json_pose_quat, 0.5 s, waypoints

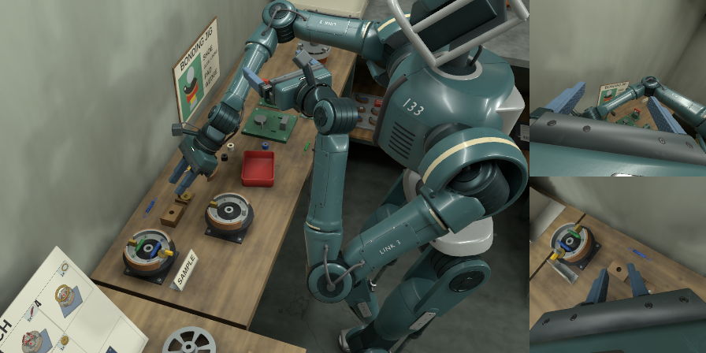R 609 -109 932, 61 24 -76, 37 -93 0, 33. L 376 -55 1298, 40 -91 -7, -92 -40 2, 110. Base. Camera 492 860 1888, -8 -71 -70, -99 10 0
{"right": {"position": [0.609, -0.109, 0.932], "rotation": [0.066, -0.921, -0.174, -0.342], "gripper": 0.033}, "left": {"position": [0.376, -0.055, 1.298], "rotation": [0.379, 0.616, -0.394, 0.567], "gripper": 0.110}, "base": [0.000, 0.000, 0.000]}

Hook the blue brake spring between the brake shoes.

{"right": {"position": [0.645, -0.122, 0.885], "rotation": [-0.039, -0.925, 0.098, -0.365]}}
